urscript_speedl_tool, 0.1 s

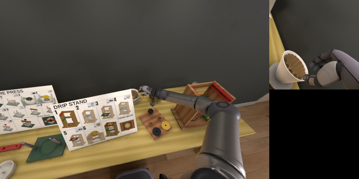R 50 563 505, -39 86 34, -64 -52 57, 20, tips 13 23 105, 17 55 105, 4 56 105, -11 56 102. Base. Head -11 46. Camera 698, 0 72 70, 100 0 0

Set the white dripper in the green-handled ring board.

speedl(in_tool([0.026, -0.009, 0.014, -0.03, 0.02, -0.05]), a=5)
rq_move(193)
set_thumb([0.000, 0.000, 0.000])
set_index([0.000, 0.000, 0.000])
set_middle([0.000, 0.000, 0.000])
set_ring([0.000, 0.000, 0.000])
set_base([0.000, 0.000, 0.00])
set_head([0.00, 0.00])
